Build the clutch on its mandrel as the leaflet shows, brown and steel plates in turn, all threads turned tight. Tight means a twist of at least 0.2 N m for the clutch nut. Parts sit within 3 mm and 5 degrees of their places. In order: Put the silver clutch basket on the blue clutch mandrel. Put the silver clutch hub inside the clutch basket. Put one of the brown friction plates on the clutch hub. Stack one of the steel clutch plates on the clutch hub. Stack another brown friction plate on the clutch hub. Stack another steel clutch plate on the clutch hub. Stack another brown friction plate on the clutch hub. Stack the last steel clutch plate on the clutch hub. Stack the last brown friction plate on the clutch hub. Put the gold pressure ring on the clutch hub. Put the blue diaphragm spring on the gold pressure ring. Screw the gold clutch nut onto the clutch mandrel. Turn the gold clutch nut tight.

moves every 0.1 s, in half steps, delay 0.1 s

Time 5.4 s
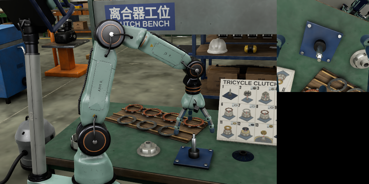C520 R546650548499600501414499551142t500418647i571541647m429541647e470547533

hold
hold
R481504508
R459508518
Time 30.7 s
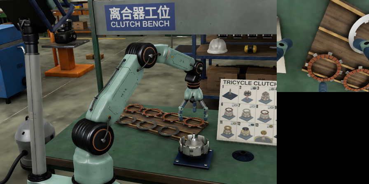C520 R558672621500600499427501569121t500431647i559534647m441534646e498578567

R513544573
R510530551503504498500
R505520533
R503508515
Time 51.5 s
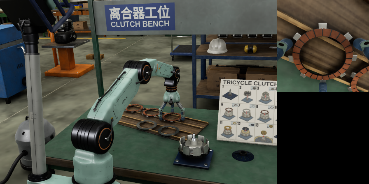C520 R534688660500600501421499562121t500432647i559534647m441534647e491600588

Ri496498500
Rt500499500i496498500m504498500
Ri497498500m502498500
Rt500503501i494497501m506496501
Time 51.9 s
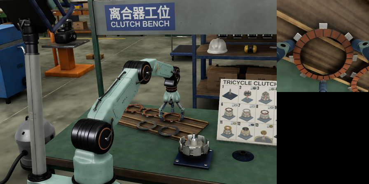C520 R534688660500600501421499562114t500436647i556532647m444533647e491600588

Rt500503501i494497501
Rt500505501i493496501m507497501
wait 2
R502480499t500504500
R502460496
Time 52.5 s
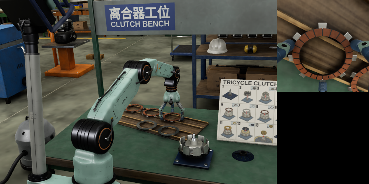C520 R534687660500600500421500562112t500436647i555531647m445531647e491600588

R502448484
R503446469
R507452447500502500500
R510458423500504500500
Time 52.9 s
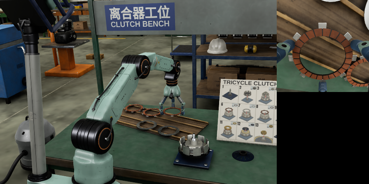C520 R534677655500600501421499562112t500436647i555531647m445531647e490593585

R514464406498504501500
R513468402498506501500
R513470402498506501500
R515470401498506501500
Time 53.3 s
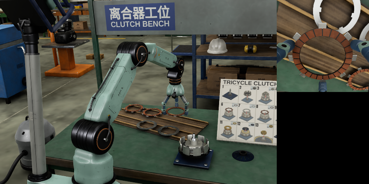C520 R537669635500600501424499565112t500436647i555531647m445531647e488576572

R515470401497508499500
R515470401497508499500
R515470401498508501500i493498500m507497500
R515470401498508501500
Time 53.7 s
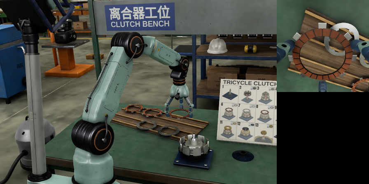C520 R540663613500600501428499569112t500436647i555531647m445531647e484563559

R515474398498508501500
R515480398497506499500
R516486399497506499500
R516490399498506501500
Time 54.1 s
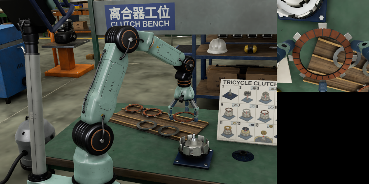C520 R543658594500600501431499572112t500436647i555532646m445531646e480555548

R517494397498506501500
R517500397
R515508405497502499500
R511518417
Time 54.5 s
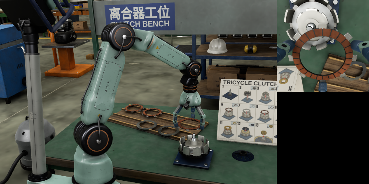C520 R547657568500600501434499575112t500436647i555532646m445531646e477551540

R509536446
R506552469
R502548489
R499532498
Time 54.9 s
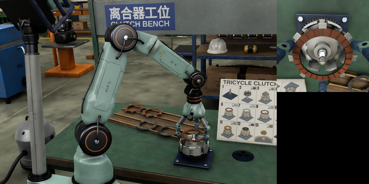C520 R548666558500600500434500575112t500436647i555532646m445531646e480552538

R498514501
R500504500
hold
hold
R500502500
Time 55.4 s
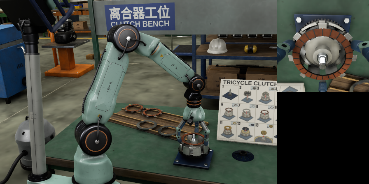C520 R548668558500600500434500575112t500436647i555532646m445531646e482553539

Rt500503500i495497501m506498501
R500502500t500501500i498499500m502499500
Rt500499500i501501500m499500500
Rt500497500i503502500m497501500
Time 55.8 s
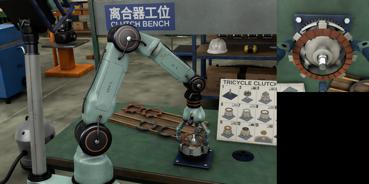C520 R548669558500600500434500575113t500436647i555532646m444532646e482553539

Rt500495500i504502500m496502500
Ri503502500m497502500
hold
Ri501501500
hold
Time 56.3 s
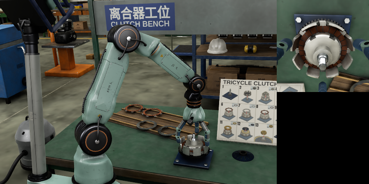C520 R548669558500600500434500575121t500431647i559534646m441534646e482553539

hold
hold
Rt500501500
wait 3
R497478499
R495456503
R487446521
R475448541
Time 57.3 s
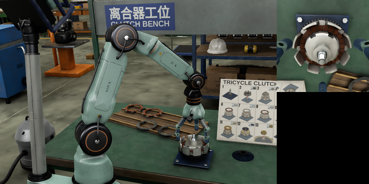C520 R548664558500600500434500575122t500431647i560535646m440534646e479552538

R460466566500498500500
R450488583501496502500
R444500589501496502500
R442506593500494500500
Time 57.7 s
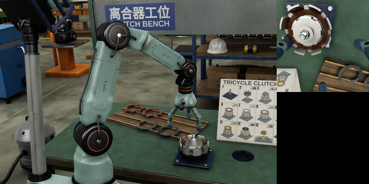C520 R541657569500600500433501575122t500431647i560535646m440534646e473550539

R442514593500494500500
R445520590501494502500
R447528589503492501500
R447534589503492501500
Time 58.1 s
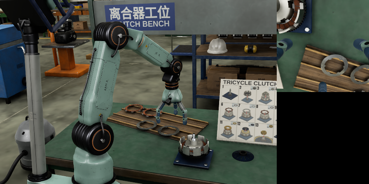C520 R529659589501600499431501572122t500431647i560535646m440534646e471551544

R447540589501492502500
R449542585501492502500
R449544585503492501500
R449544585503492501500
